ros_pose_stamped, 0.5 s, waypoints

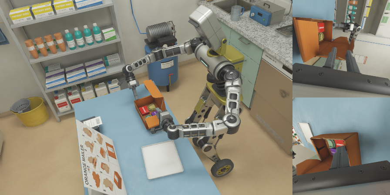R 569 -104 92, -1 65 -76, 4 -76 -65, 0. L 507 188 197, 6 -98 -19, -10 -19 98, 26. Base. Camera 758 1111 1165, -16 -73 -66, -95 30 -11
right_pose: {position: {x: 0.5685, y: -0.1035, z: 0.0922}, orientation: {x: -0.937, y: -0.019, z: 0.000, w: 0.349}}
right_gripper: {position: 0.0000}
left_pose: {position: {x: 0.5067, y: 0.1876, z: 0.1967}, orientation: {x: 0.771, y: -0.019, z: 0.056, w: 0.634}}
left_gripper: {position: 0.0260}
base: {forward: 0.0000, left: 0.0000, turn_left: 0.000}

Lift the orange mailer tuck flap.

right_pose: {position: {x: 0.5684, y: -0.1037, z: 0.0907}, orientation: {x: -0.937, y: -0.018, z: 0.001, w: 0.348}}
right_gripper: {position: 0.0047}
left_pose: {position: {x: 0.4872, y: 0.1792, z: 0.2066}, orientation: {x: 0.711, y: -0.023, z: 0.055, w: 0.701}}
base: {forward: -0.0002, left: 0.0001, turn_left: 0.000}
